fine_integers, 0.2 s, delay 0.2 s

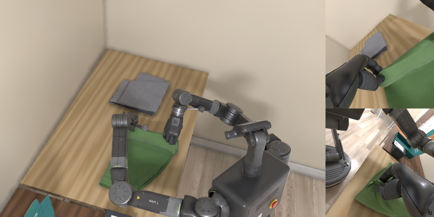R 454 18 134, -1 0 -100, -56 83 1, 1, tips 14 43 122, 16 59 125, 4 58 124, -13 55 122, -27 56 109. L 629 140 134, 5 -6 -100, -56 82 -8, 0, tips 18 -44 122, 22 -61 127, 5 -57 126, -13 -49 122, -28 -51 109. Base. Camera -198 788 1424, 48 -49 -73, -64 -76 9
45430,1807,13362,9139,-30010,-75,134,1439,4256,12185,1623,5946,12456,418,5833,12430,-1268,5498,12181,-2729,5645,10882,62870,14042,13380,-9177,29724,-1179,0,1814,-4440,12209,2201,-6106,12700,512,-5730,12623,-1298,-4880,12160,-2791,-5089,10912,0,0,0

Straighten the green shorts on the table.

43418,4901,12711,9200,-30147,518,0,2045,7668,10070,2014,3673,11464,456,4816,11937,-1211,5447,12206,-2735,5669,10882,60816,16992,12692,-9175,29681,-1666,0,2092,-7893,10079,1902,-3093,11294,505,-4225,11819,-1296,-4865,12157,-2785,-5085,10913,3,5,3
